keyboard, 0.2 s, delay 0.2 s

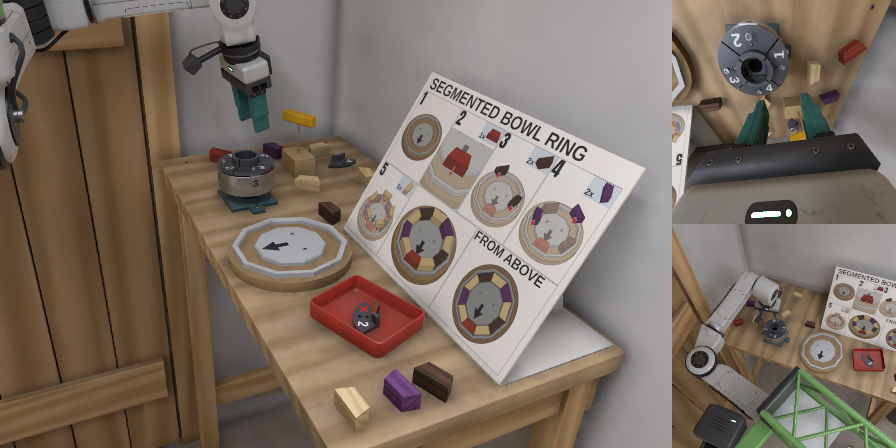R -138 383 1098, 11 97 20, -59 -10 80, 46. Base. Camera 527, 2 48 88, 100 -4 0

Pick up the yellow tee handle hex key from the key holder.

> d22 r11 w27 k4 q5 j2 z48
